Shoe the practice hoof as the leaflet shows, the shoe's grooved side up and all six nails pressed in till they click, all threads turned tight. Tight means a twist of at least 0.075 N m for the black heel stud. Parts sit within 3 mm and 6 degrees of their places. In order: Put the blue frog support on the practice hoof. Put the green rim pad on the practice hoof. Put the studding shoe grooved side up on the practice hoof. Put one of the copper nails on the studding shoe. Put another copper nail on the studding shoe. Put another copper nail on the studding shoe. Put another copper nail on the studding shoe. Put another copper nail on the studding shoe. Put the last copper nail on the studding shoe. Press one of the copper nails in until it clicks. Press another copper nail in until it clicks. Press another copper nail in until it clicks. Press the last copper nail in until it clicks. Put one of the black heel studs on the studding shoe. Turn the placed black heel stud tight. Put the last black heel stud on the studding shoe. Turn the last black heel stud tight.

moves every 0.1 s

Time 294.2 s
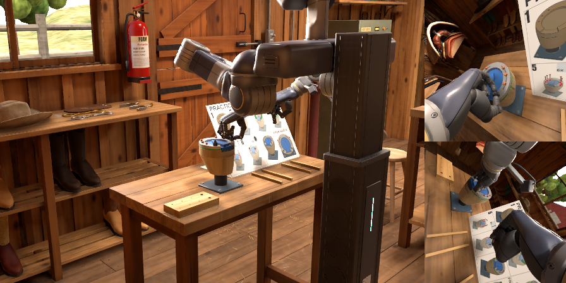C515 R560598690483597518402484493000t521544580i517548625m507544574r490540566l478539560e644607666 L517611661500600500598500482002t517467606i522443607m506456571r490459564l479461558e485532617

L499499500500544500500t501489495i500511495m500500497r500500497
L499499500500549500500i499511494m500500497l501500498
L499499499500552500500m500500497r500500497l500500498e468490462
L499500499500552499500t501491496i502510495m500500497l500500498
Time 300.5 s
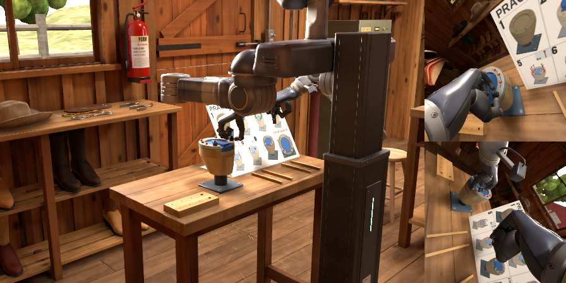C515 R560598690483597518402484493000t521544580i517548625m507544574r490540566l478539560e644607666 L517611661500600500592500461011t518472606i517434607m506456574r490460566l478461560e472555610

L501499497499454501500e533465528
L501498498499463500500e527472519
L500498499500473500500e519478511
L500499498500483500500e512486506
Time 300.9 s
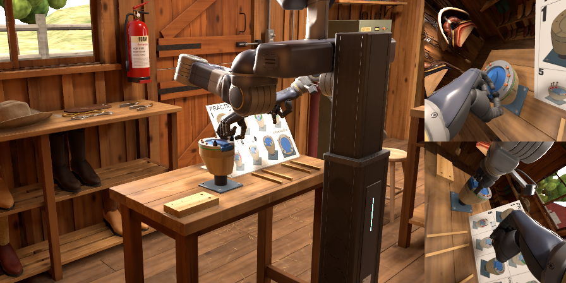C515 R560598690483597518402484493000t521544580i517548625m507544574r490540566l478539560e644607666 L517611661500600500599500511011t518472606i517434607m506456574r490460566l478461560e484543619

hold
hold
Lt500499500
Lt500495500i501505500e501496500
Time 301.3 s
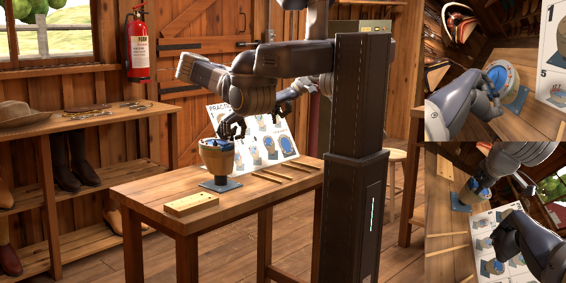C515 R560598690483597518402484493000t521544580i517548625m507544574r490540566l478539560e644607666 L517611661500600500599500514011t518471606i517434607m506456574r490460566l478461560e485541620

hold
hold
L499500499500502500500t500501500i499500500e500496499
L499500499500509500500t500497498i500504498m500500499r500500499l501500499
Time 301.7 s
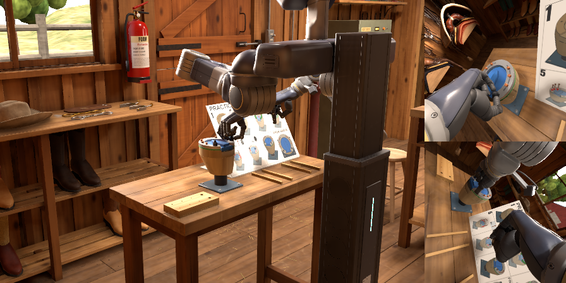C515 R560598690483597518402484493000t521544580i517548625m507544574r490540566l478539560e644607666 L517611661500600500599500510006t518468607i518438607m506456574r490460566l478461560e485539620

L499499499500518500500t501489494i502511494m500500497r500500497l501500497
L499499499500528500500t502481489i504518489
L498499499500537500500t502481488i504517489m500500497r500500497e481487482
L498499499500545499500t503479488i504518489m500500497r500500497l500500498
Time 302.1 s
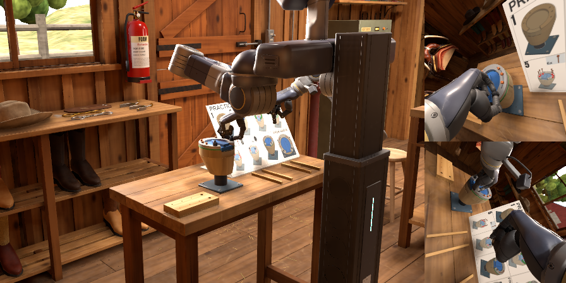C515 R560598690483597518402484493000t521544580i517548625m507544574r490540566l478539560e644607666 L517611661500600499593500463003t517467606i518441606m507456570r490460563l479461557e480536615

L498499499501550500500t503480488i504518490m500500497l501500498e471486467
L498499500501552500500t503481489i504517490m500500497r500500497l501499498
L499500500500552500500t502483490i503515491m500500497r500500497l500499498e469493457
L499500500500550500500t502486492i503513493m500500497l500500498
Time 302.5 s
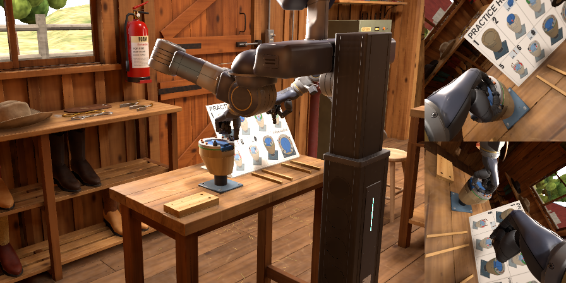C515 R560598690483597518402484493000t521544580i517548625m507544574r490540566l478539560e644607666 L516611662500600499539499408002t517466607i519441607m507456566r490460559l479460554e467531598

L500500499500547499500t502488493i502510494m500500497r500499497l500500498e479497461
L500500499500540499500t502490494i502509495l500499498
L500500499501533499500t502491495i502508496m500499498l500499498
L500500500501529499500t501492495r499499499e495499486
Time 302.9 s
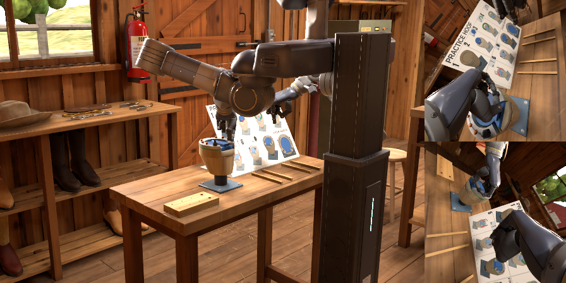C515 R560598690483597518402484493000t521544580i517548625m507544574r490540566l478539560e644607666 L516611662500600499481499402003t518466606i520441607m507456563r490459557l478459552e461530585

L500500500500528500500i500507496m500499499l500499499
L500500500500528500500t501492496r500499499
L500500500501528500500r500498499e490529495
L500500500501529500500i501507497
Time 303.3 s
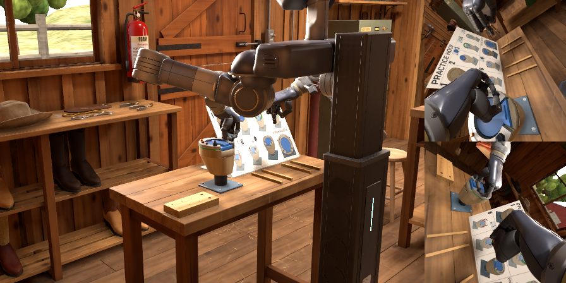C515 R560598690483597518402484493000t521544580i517548625m507544574r490540566l478539560e644607666 L517611662500600499442499418003t518466606i518441607m507455563r490458556l478458551e458536581

L500500500500532500500
L501500500500538500500e499540511
L501500500500544500500
L501500499500549500500e514525533
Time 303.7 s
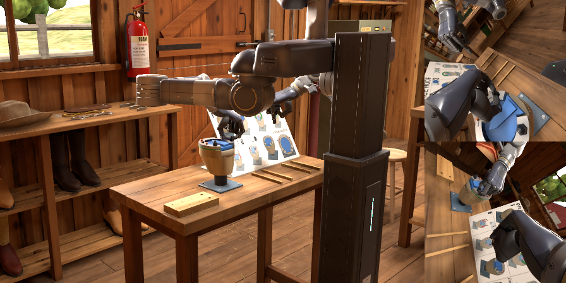C515 R560598690483597519402484493000t521544580i517548625m507544574r490540566l478539560e643607665 L517611663500600499406500466003t518466606i518441607m507455563r490457556l478458551e457553586

L502500498500552500500t501491496i501508497
L502500498500553500500e526505544
L502500498500552500500
L501500498501548501500t501492496
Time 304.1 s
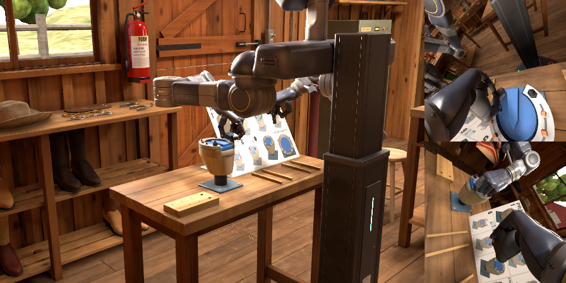C515 R560598690483597519402484493000t521544580i517548625m507544574r490540566l478539560e644608666 L518611663501600500410501543003t518466606i518441608m507455563r490457556l478458551e468557604

L501501497501542501500i501507496e529494533
L501501497500533501500t501493497i501506497
L500500498500524501500t501494497
L500500498500513501500
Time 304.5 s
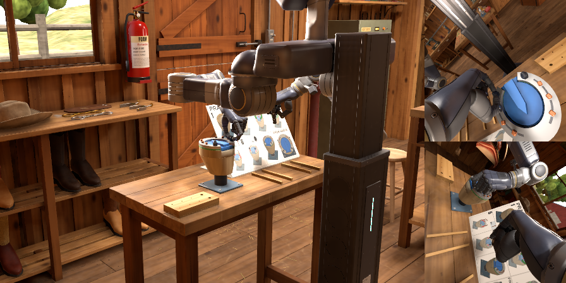C515 R560598690483597518402484493000t521544580i517548625m507544574r490540566l478539560e644607666 L518611662501600500438501578003t518467606i518442608m507455563r490457556l478458551e477556615

hold
Li501505498
hold
hold
Le501504501
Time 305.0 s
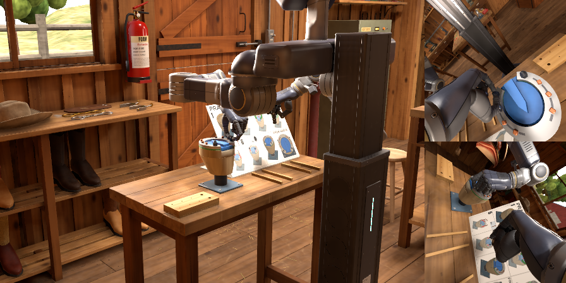C515 R560598690483597518402484493000t521544580i517548625m507544574r490540566l478539560e644607666 L518611662500600499439501579003t518467606i518441608m507455563r490457556l478458551e478555616

Le501512500
Lt501495498e501514500
Lt500498499i500502499
Lt500501500i500499500
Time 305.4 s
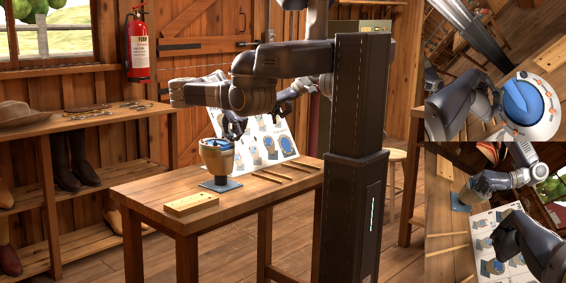C515 R560598690483597518402484493000t521544580i517548625m507544574r490540566l478539560e644608666 L518611662500600499438501579003t518467606i518441608m507455563r490457556l478458551e478560616

L499500499500494500500t500502500i500498500
L499500499500485500500t500503500i500497500e491501492
L499500499501474500500t500505501i500496500
L500500499501464500500t500504500i499494500m500501504r500501502l500501501e477506477
